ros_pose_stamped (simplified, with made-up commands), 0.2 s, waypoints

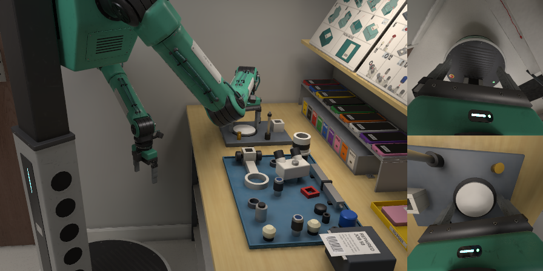R 602 -171 837, -4 -6 -100, -93 38 2, 101. L 269 46 652, 0 0 -100, 0 -100 0, 110. Base. Camera -518 -1132 1494, 62 66 -43, 73 -68 2
right_pose: {position: {x: 0.6021, y: -0.1709, z: 0.8365}, orientation: {x: 0.557, y: -0.830, z: 0.012, w: 0.033}}
right_gripper: {position: 0.1013}
left_pose: {position: {x: 0.2690, y: 0.0465, z: 0.6519}, orientation: {x: -1.000, y: -0.001, z: 0.001, w: 0.001}}
left_gripper: {position: 0.1100}
base: {forward: 0.0000, left: 0.0000, turn_left: 0.000}

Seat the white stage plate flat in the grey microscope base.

right_pose: {position: {x: 0.6011, y: -0.1702, z: 0.8455}, orientation: {x: 0.557, y: -0.830, z: 0.011, w: 0.033}}
left_pose: {position: {x: 0.2689, y: 0.0463, z: 0.6519}, orientation: {x: -1.000, y: -0.001, z: 0.001, w: 0.001}}
base: {forward: -0.0001, left: -0.0001, turn_left: 0.000}
